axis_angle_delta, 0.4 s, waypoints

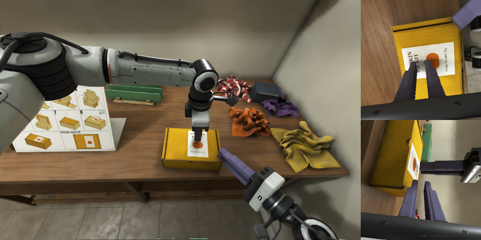R 368 -142 110, 82 54 -18, 21 -1 98, 14. L 452 -66 100, 3 -5 -100, -100 5 -3, 18. Base. Head 0 49. Camera 148 0 536, 66 0 -75, 0 -100 0

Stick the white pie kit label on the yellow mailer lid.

right position: 0.5 -5.5 4.1; rotation: 0.75 -0.36 0.56 0.7; gripper: 4.4
left position: -4.1 0.2 0.3; rotation: -0.41 0.00 -0.91 0.1
base: 0.0 0.0 0.0
head: 0.1 -0.1
